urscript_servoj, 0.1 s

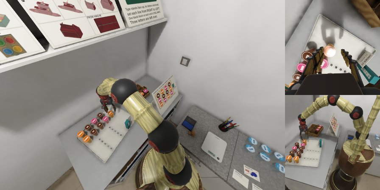R joints -27 32 27 73 0 48 45, 633 306 939, 1 -1 -100, -30 -95 0, 65. Torso joints 263. Base. Camera 53 172 1751, 62 -21 -75, -32 -95 1
servoj([-0.4705, 0.5582, 0.4689, 1.2682, -0.0085, 0.8372, 0.7789])
rq_move(129)
set_torso([0.263])
set_base([0.000, 0.000, 0.0000])

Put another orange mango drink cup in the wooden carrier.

servoj([-0.4882, 0.5730, 0.4726, 1.2601, 0.0015, 0.8236, 0.7903])
set_base([0.000, 0.000, 0.0001])
